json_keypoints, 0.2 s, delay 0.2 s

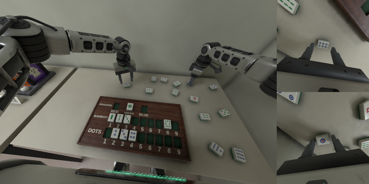R 587 -300 24, -1 0 -100, -85 52 1, 56. L 530 116 52, 0 0 -100, -41 91 0, 56. Base. Head 5 50. Camera 117 7 442, 64 5 -77, 9 -100 0
{"right": {"points": [587.7, -300.8, 144.2, 619.3, -320.1, 23.9, 554.8, -280.3, 24.4]}, "left": {"points": [529.7, 116.2, 171.7, 514.1, 150.4, 51.6, 545.1, 81.3, 51.8]}, "base": [0.0, 0.0, 0.000], "head": [0.086, 0.873]}

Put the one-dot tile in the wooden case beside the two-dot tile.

{"right": {"points": [587.6, -300.4, 144.1, 608.2, -312.9, 24.0, 565.8, -286.8, 24.3]}, "left": {"points": [529.6, 116.4, 171.8, 514.0, 150.6, 51.7, 544.9, 81.5, 51.9]}, "base": [-0.1, 0.0, 0.000], "head": [0.085, 0.871]}
